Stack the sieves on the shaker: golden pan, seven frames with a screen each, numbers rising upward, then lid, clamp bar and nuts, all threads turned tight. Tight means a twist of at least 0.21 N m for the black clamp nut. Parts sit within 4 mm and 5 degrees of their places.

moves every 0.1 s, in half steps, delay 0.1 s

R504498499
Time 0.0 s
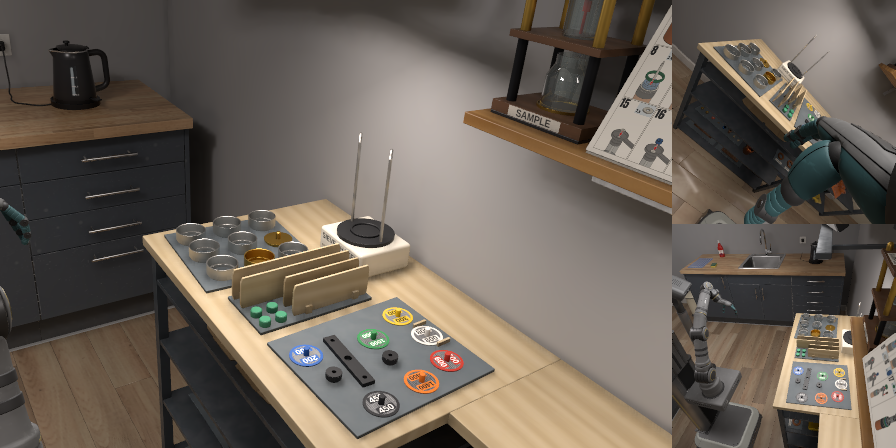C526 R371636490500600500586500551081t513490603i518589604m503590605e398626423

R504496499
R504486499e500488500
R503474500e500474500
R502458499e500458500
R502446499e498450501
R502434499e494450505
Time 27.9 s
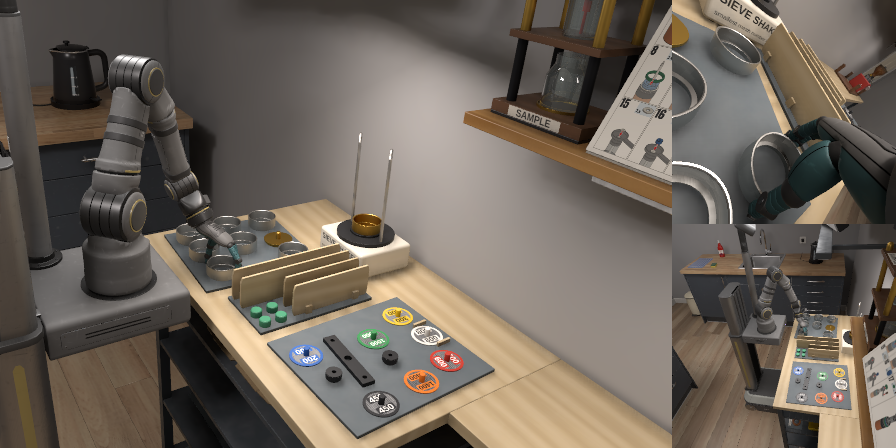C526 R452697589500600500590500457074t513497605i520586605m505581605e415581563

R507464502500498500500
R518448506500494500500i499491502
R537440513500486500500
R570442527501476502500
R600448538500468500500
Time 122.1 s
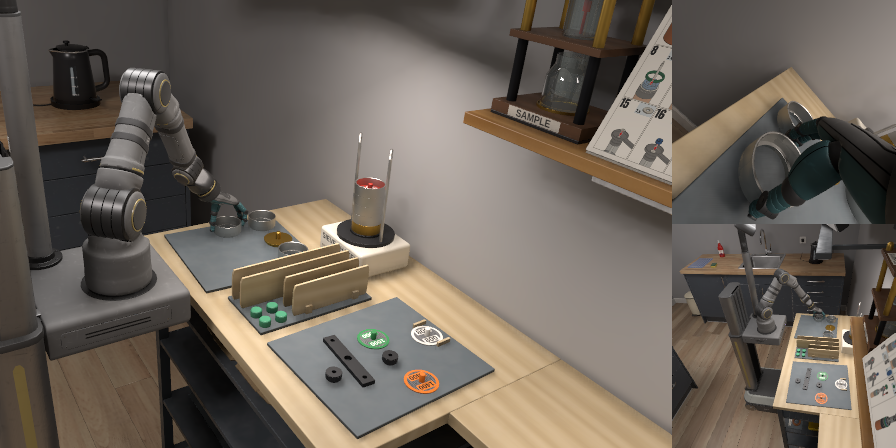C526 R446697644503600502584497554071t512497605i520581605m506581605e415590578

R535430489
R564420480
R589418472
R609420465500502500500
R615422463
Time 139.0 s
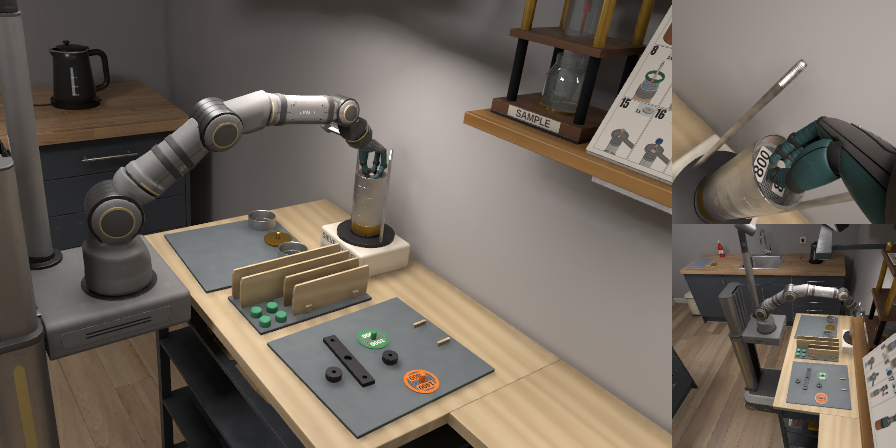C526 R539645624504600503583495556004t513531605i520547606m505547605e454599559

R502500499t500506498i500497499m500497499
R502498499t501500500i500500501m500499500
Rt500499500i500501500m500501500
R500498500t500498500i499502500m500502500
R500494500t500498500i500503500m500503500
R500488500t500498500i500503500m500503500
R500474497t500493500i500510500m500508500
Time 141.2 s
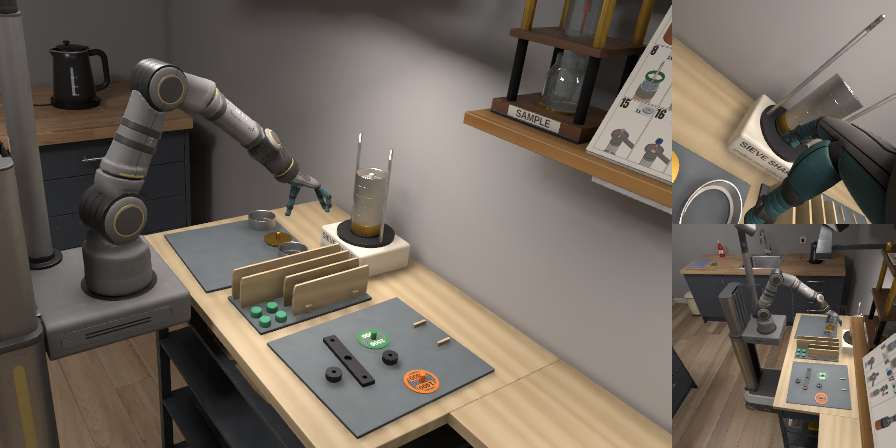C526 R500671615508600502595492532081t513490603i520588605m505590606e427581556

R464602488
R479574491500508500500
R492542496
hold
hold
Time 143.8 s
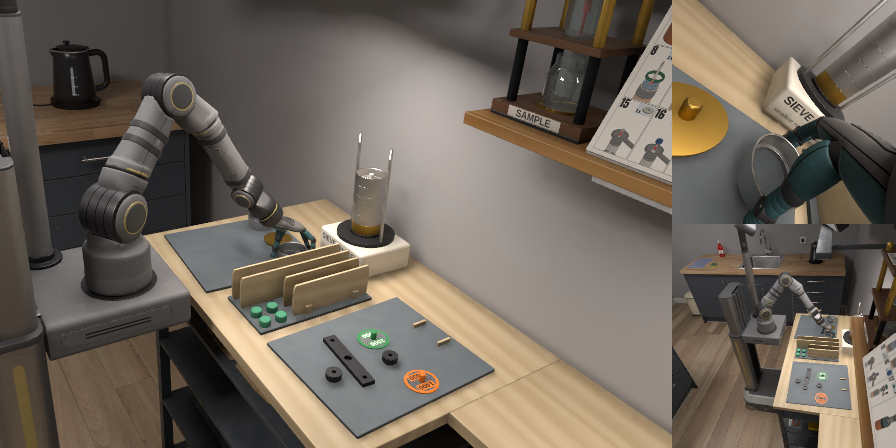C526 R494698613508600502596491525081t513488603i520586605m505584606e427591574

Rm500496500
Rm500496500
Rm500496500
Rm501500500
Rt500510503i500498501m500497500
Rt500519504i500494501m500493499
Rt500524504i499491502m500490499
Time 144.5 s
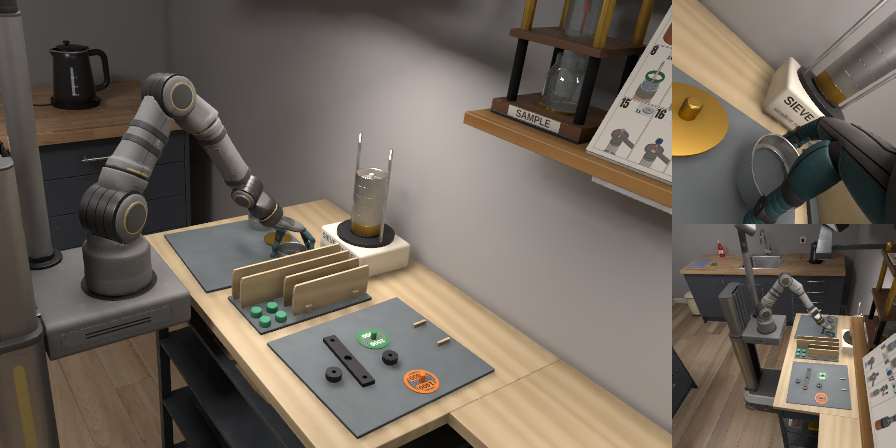C526 R494698613508600502596491525080t513490603i520585606m505579606e427591574

Rt500520503m500488499
R503492500t500519502i499489501m500483498
R503474500
R508444501
R517412501502496499500
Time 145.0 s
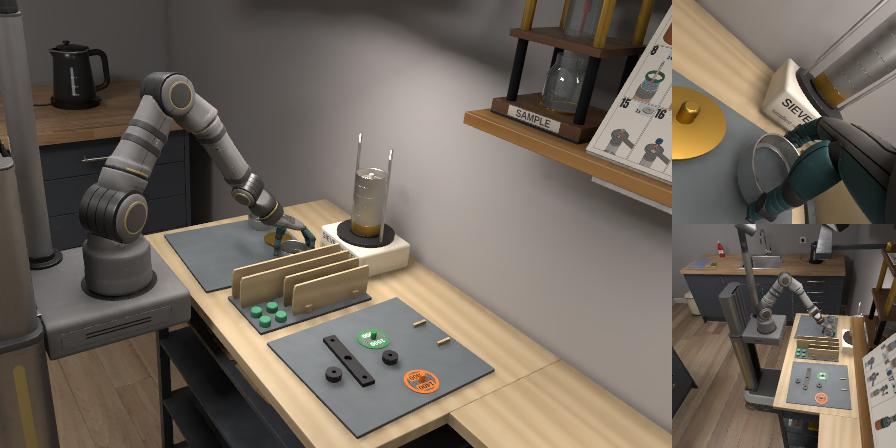C526 R494695613508600502596491525072t513495604i520580606m505579605e427590573

R529384504502492499500
R542370506500486500500i500493501
R552364509500484500500
R557364509498482501500
R559364511500480500500t498519502
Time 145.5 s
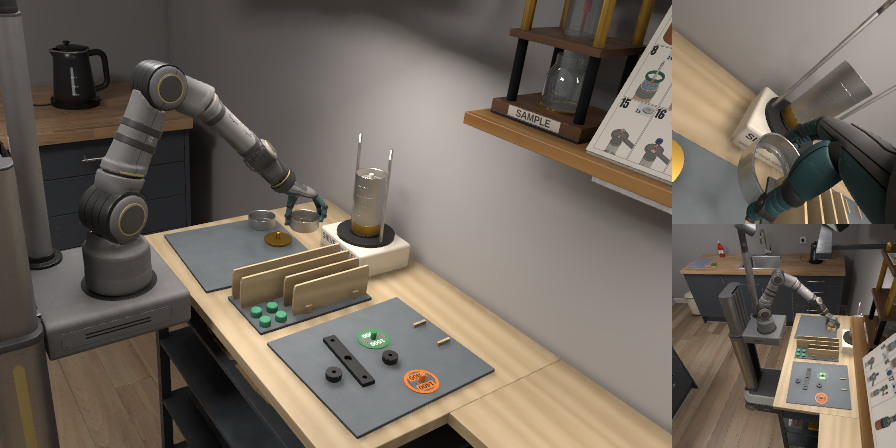C526 R501671614509600503595491531072t513495604i520580606m505579605e426582560

R560364509500480500500
R564368511500480500500
R573372515500480500500
R585386520500480500500
R603406526500480500500t500518503
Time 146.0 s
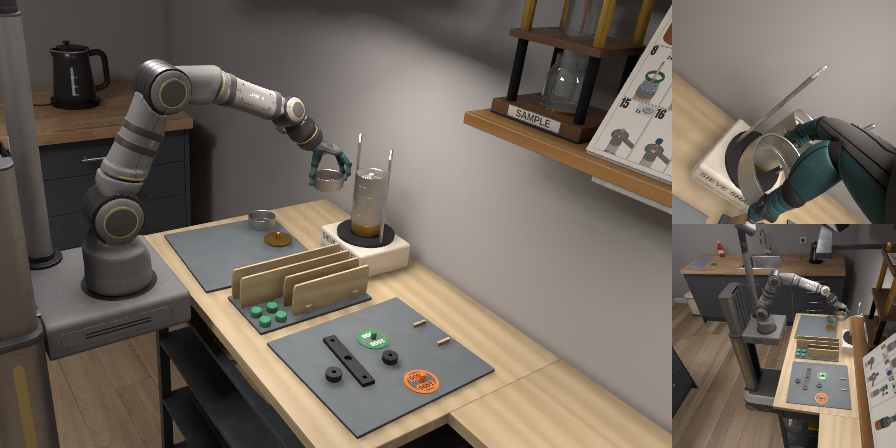C526 R514644617508600504589491544072t512495604i520580606m505579605e430580551

R615432528500482500500
R622458530500482500500
R604486524502486499500
R570508517
R536516506
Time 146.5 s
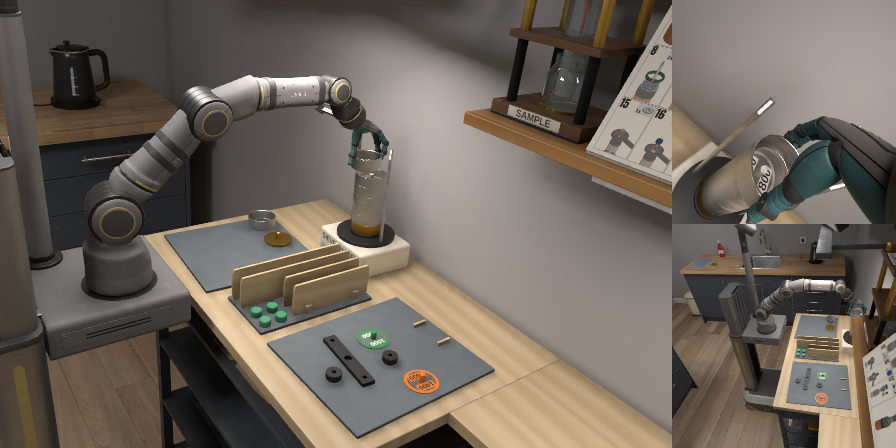C526 R536633623506600504583492555073t512494604i520580606m505579605e449593557

hold
R504504499
hold
hold
R500498500t501518503i499494501m500485499
hold
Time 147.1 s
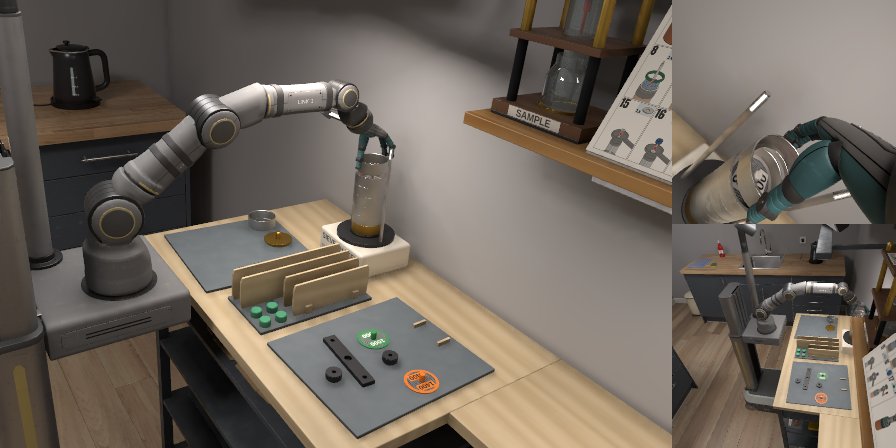C526 R539636623507600505583491555073t512494604i520580606m505579605e453598558

R501500504497500505500
R501502504496500511500
hold
R501502502
R500508500
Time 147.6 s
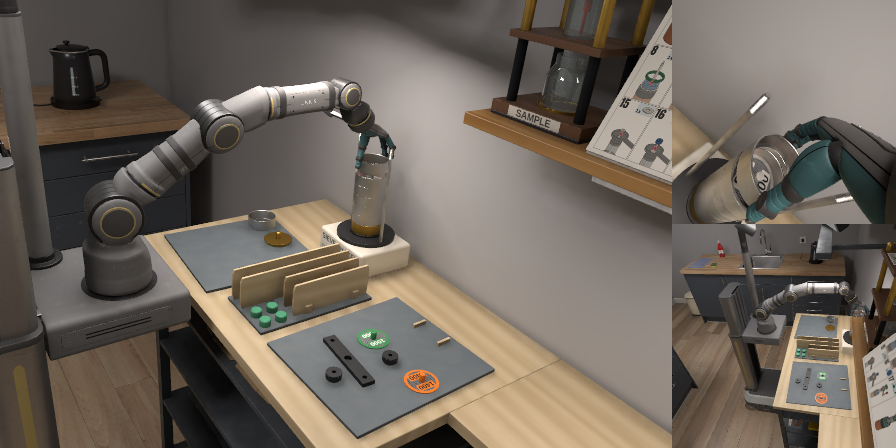C526 R539636624503600504583495555073t513494605i520580606m505579606e454601560

R500514500
R500516500
R503514500
hold
hold
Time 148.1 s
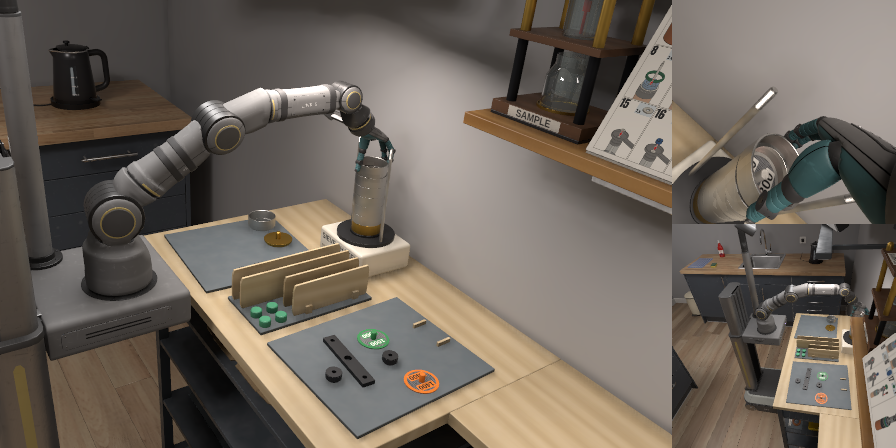C526 R539638624503600504583496555073t513494605i520580606m505579606e455601560

hold
R500498500
R499492498
R499484498
R499478498
R499482498
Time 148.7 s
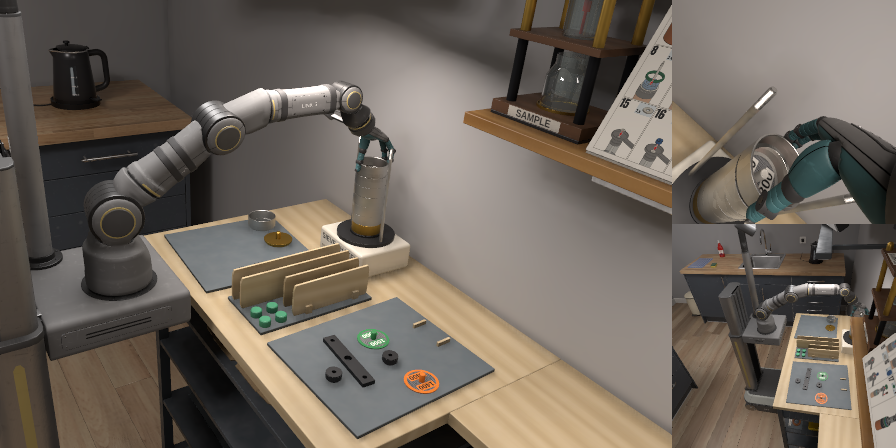C526 R539638624503600504583496555073t513494605i520580606m505579606e455601560

R499490498t499517502i500493501
hold
hold
hold
R503500497
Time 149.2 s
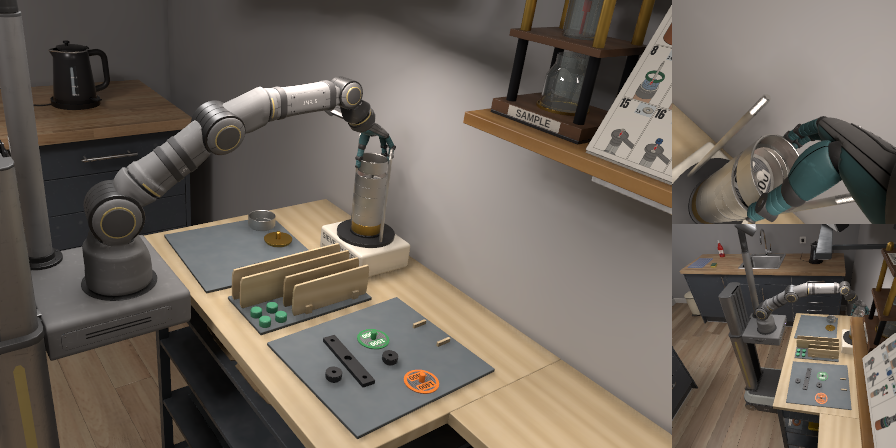C526 R539636624503600504583496555072t513495604i520580606m505579606e455601560

R503502497
R503510497
R503516497
R503518500
R504514502
hold
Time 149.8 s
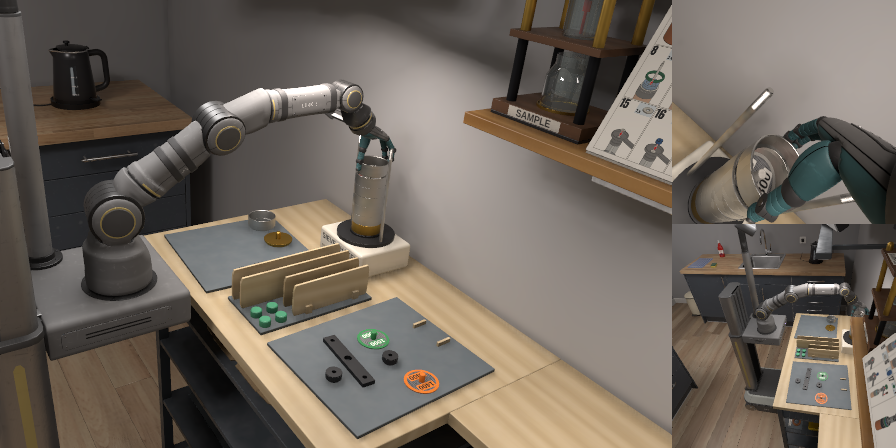C526 R540638624503600504583496555072t512494604i520580606m505578606e455601560

R503504500
hold
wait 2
Rt500509502i499497501m500492500
R499498498t500501500i500499500m500499500
Rt500499500i500501500m500501500
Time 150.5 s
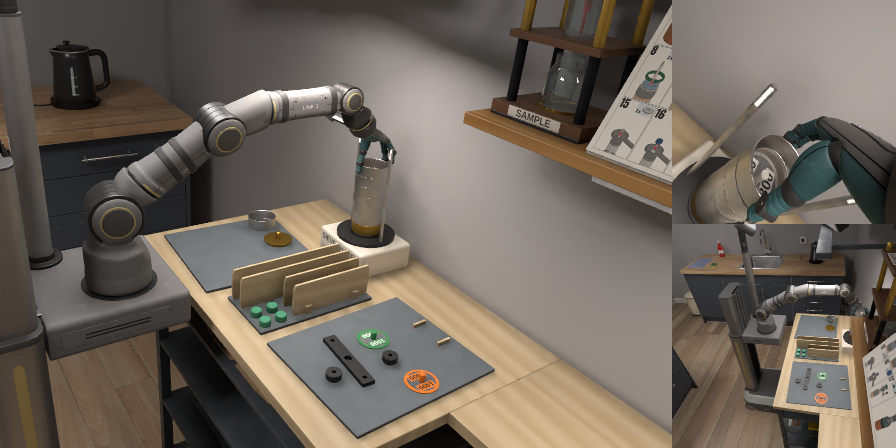C526 R540639624503600504583496555073t512494604i520580606m505578606e455602560

Rt500499500i500501500m500502500
Rt500499500i500502500m500502500
R502496499t500499500i500502500m500502500
R502488499t500498500i500505499m500508500
R502476499i500505498
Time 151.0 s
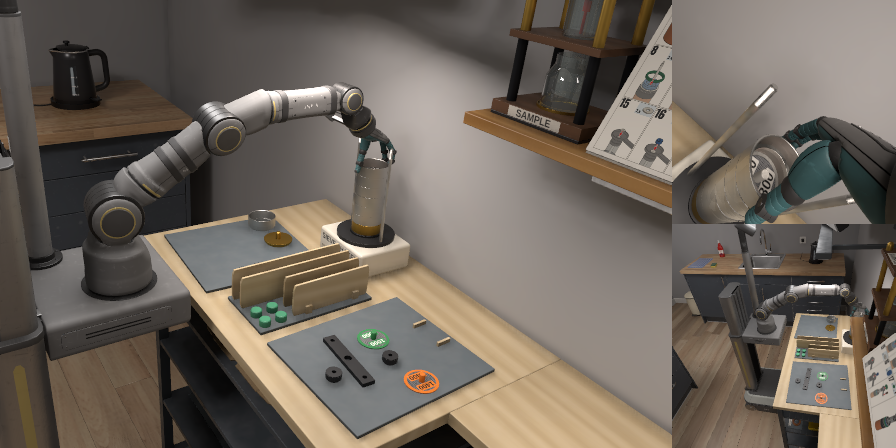C526 R540639624503600504583496555079t512490604i521583606m505581606e455602560

R500464500
R500460500i500503499m500502499
R500468500m500501499
hold
hold
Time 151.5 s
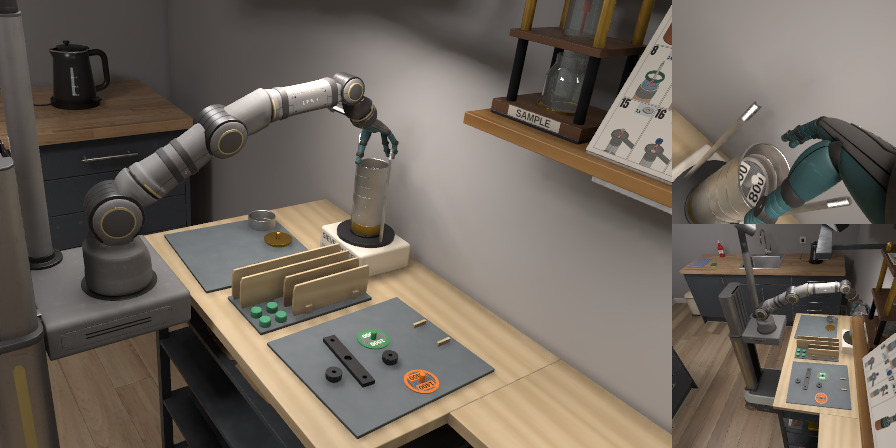C526 R540633624503600504583496555081t512489603i520587605m505589605e456604562

hold
hold
R494490490t500510501i499495501m500494500
R485484476500498500500t500516501i499489501m500489500
R466486450500496500500t500515501i500487500m500488500
R448494426t500513500i500489500m500488500
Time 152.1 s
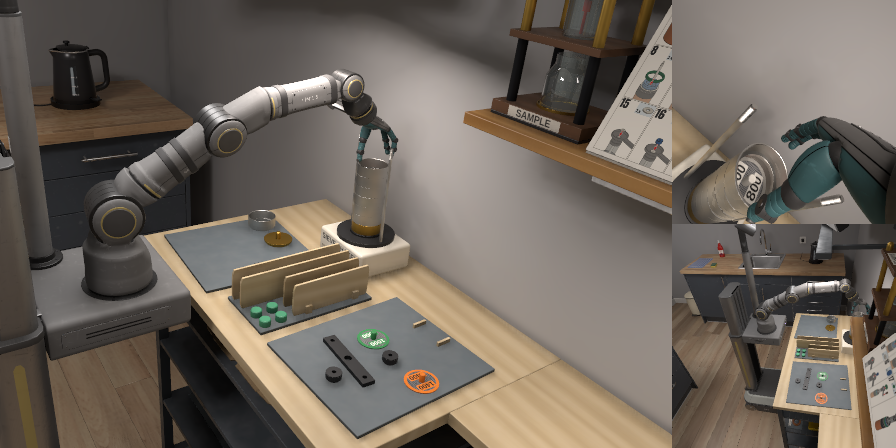C526 R539631623503600504583496556073t513498604i520583606m505584605e455602561

R441510403502496499500t500513500i500489500m500488500
R445526389t500511500i500488500m500488500
R466546382500500500500t500505500i500490500m500489500
R488562384500502500500t500503500i500495500m500495500
R508574386500504500500t501500500i500499500m501500500
